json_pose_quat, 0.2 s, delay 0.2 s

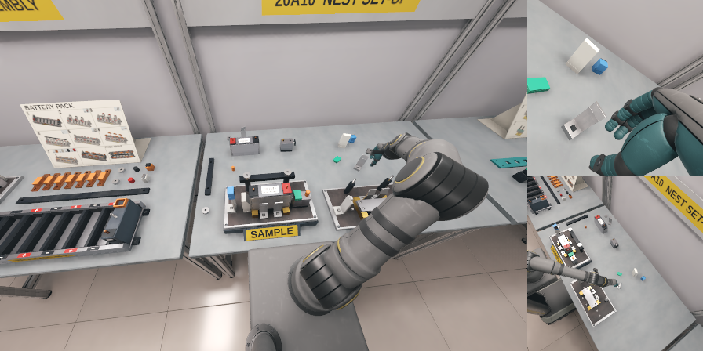R 468 -360 136, 3 -2 -100, 87 -49 3, 30, tips 13 18 105, 18 60 106, 3 61 105. Base. Head -6 53. Camera 13 151 691, 60 -6 -80, -10 -100 0
{"arm": {"position": [0.468, -0.360, 0.136], "rotation": [0.014, 0.863, 0.505, 0.009], "gripper": 0.030, "thumb": [0.013, 0.018, 0.105], "index": [0.018, 0.060, 0.106], "middle": [0.003, 0.061, 0.105]}, "base": [0.000, 0.000, 0.000], "head": [-0.099, 0.920]}

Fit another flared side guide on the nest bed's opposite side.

{"arm": {"position": [0.539, -0.386, 0.117], "rotation": [0.000, 0.920, 0.391, -0.001]}}
